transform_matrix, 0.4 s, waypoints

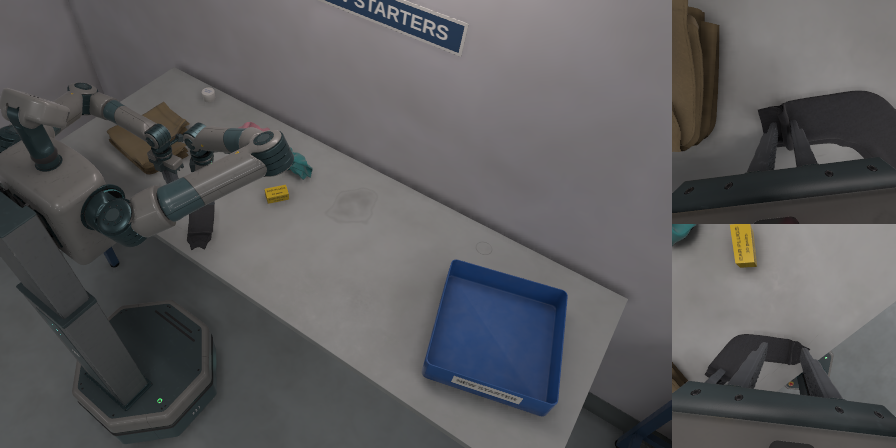R 430 -149 188, 0 0 -100, -75 -66 0, 60. L 464 127 16, 0 0 -100, 11 -99 0, 24. Base. Camera -326 -1199 1565, 51 36 -78, 59 -81 2
right matrix: 0.656 -0.755 -0.003 0.430 -0.755 -0.656 0.000 -0.149 -0.002 0.002 -1.000 0.188; gripper: 0.060
left matrix: 0.994 0.110 -0.003 0.464 0.110 -0.994 -0.001 0.127 -0.003 0.000 -1.000 0.016; gripper: 0.024
base: 0.000 0.000 0.000

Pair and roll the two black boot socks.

right matrix: 0.656 -0.755 -0.003 0.431 -0.755 -0.656 -0.001 -0.149 -0.001 0.003 -1.000 0.188
left matrix: 0.994 0.110 -0.002 0.465 0.110 -0.994 0.000 0.121 -0.002 0.000 -1.000 0.014; gripper: 0.011
